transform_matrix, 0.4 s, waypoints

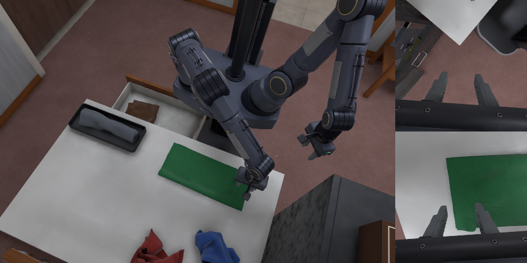R 401 201 862, 0 -3 -100, 2 -100 3, 47. L 245 362 1021, 0 0 -100, -82 -57 -1, 45. Base. Camera 800 98 1940, -45 -13 -88, -36 93 5
right matrix: 1.000 0.021 -0.001 0.401 0.021 -0.999 -0.032 0.201 -0.001 0.032 -0.999 0.862; gripper: 0.047
left matrix: 0.565 -0.825 0.004 0.245 -0.825 -0.565 0.005 0.362 -0.001 -0.006 -1.000 1.021; gripper: 0.045
base: 0.000 0.000 0.000

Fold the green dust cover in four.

right matrix: 1.000 -0.006 0.002 0.403 -0.006 -1.000 -0.026 0.210 0.002 0.026 -1.000 0.856
left matrix: 0.572 -0.820 0.003 0.243 -0.820 -0.572 0.003 0.365 0.000 -0.004 -1.000 1.022
